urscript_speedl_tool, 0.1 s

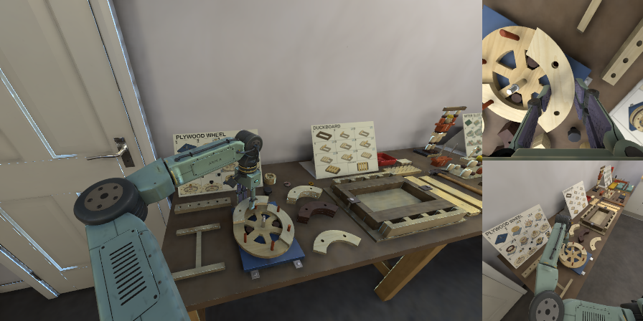R 22 445 465, 0 100 -1, -67 0 74, 40. Base. Camera 534, 0 49 87, 100 0 0

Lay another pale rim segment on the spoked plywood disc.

speedl(in_tool([0.000, 0.000, 0.000, 0.00, 0.00, 0.00]), a=5)
rq_move(191)
set_base([0.000, 0.000, 0.00])
